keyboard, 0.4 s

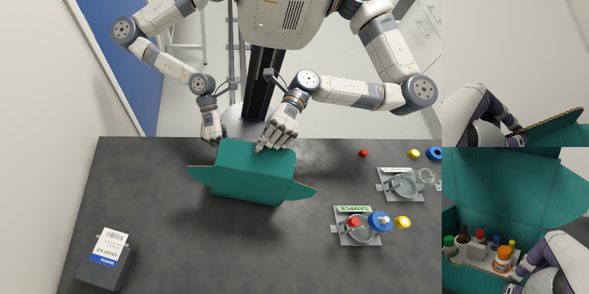R 33 738 387, 46 85 -27, -18 -21 -96, 0, tips 16 40 124, 17 51 126, 6 44 64, -9 41 57, -21 40 52. L 105 557 289, -54 61 -58, 13 74 66, 0, tips 16 -44 122, 16 -56 126, 6 -44 64, -10 -41 57, -22 -41 52. Base. Camera 1638, 1 89 46, 100 -1 0

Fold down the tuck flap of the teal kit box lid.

R> middle 0 1 -1 ring -1 1 -1 little 0 1 -1 L> f20 w2 k7 j1 thumb 1 -2 -2 index 0 -1 1 middle 0 -1 -1 ring 0 -2 -2
